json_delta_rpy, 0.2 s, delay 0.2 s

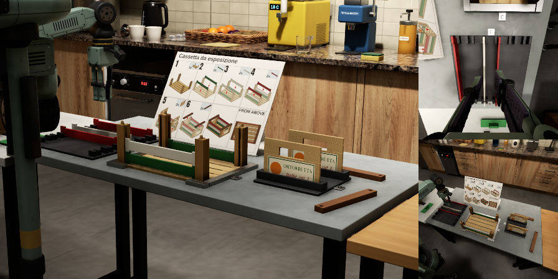R 684 235 151, 0 0 -100, -100 -2 0, 26. Base. Camera -775 -1318 522, 77 60 -24, 62 -79 1

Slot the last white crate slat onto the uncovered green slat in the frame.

{"arm": {"position": {"x": 2.6, "y": 5.0, "z": -35.6}}}
